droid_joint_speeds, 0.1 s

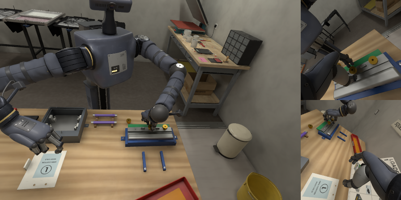R joints 122 116 -99 118 107 -82 -32, 326 -464 200, 0 0 -100, 80 60 1, 62, tips 15 8 125, 24 86 125, 6 86 125, -10 40 66, -22 39 60. L joints 84 -5 -96 67 110 -112 -140, 433 -36 69, 0 0 -100, 82 -57 0, 31, tips 15 -24 124, 24 -70 125, 6 -70 125, -10 -43 57, -22 -41 52. Torso joints 700. Base. Camera 733 -495 670, -46 64 -61, 74 66 13

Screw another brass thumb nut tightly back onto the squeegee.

[0.00, 0.00, 0.00, 0.00, 0.00, 0.00, -0.01, 0.35, 0.000, 0.000, 0.000, 0.000, 0.000, 0.000, 0.000, 0.000, 0.000, 0.000, 0.000, 0.000, 0.000, 0.000, 0.000, -0.15, 0.54, 0.28, 0.29, 0.39, 0.81, 1.69, 0.65, 0.000, 0.000, 0.000, 0.000, 0.000, 0.000, 0.000, -0.012, 0.000, 0.001, 0.007, 0.012, 0.000, 0.000, 0.000, -0.001, 0.000, 0.000, 0.00]
